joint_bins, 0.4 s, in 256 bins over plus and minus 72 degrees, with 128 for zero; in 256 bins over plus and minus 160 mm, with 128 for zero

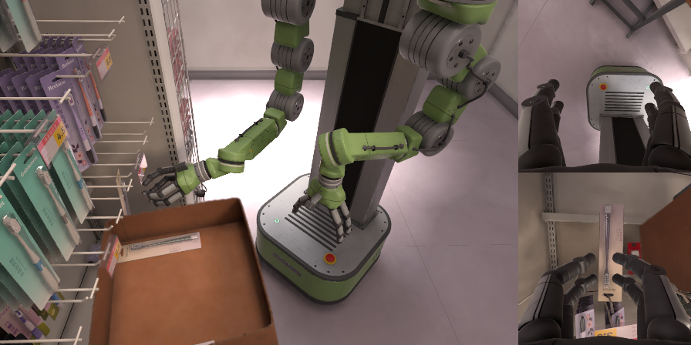R joints -10 -16 9 98 101 56 145, 545 -288 604, 77 -55 -32, 57 82 -1, 24, tips 19 -20 147, 18 20 147, -18 19 147, -18 -19 147. L joints -21 -56 61 102 129 136 -120, 277 123 590, 0 0 -100, 0 -100 0, 126, tips 18 74 147, 18 -74 147, -18 -74 147, -18 74 147. Torso joints 462. Camera 841 398 1320, -54 -49 -68, -68 73 2

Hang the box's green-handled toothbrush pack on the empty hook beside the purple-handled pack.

124 118 150 148 151 175 74 155 128 110 128 128 146 128 128 146 128 128 110 128 128 128 128 128 128 128 128 255 128 128 128 128 128 128 128 128 128 128 128 128 128
